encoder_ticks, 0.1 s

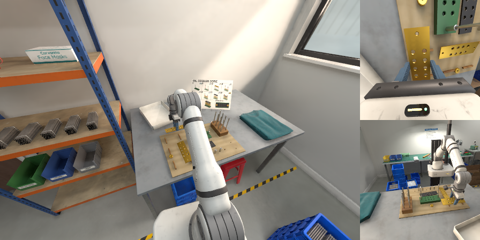R joints -2 54 68 -2 71 -95, 688 12 908, -23 -3 -97, -96 -13 24, 54. Torso joints 518. Base. Camera 8 132 1559, 75 -17 -64, -22 -98 0
2030,2664,2824,2029,2858,963,54,518,0,0,2048

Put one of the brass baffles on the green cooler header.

2051,2601,2860,2027,2872,943,43,518,0,0,2048
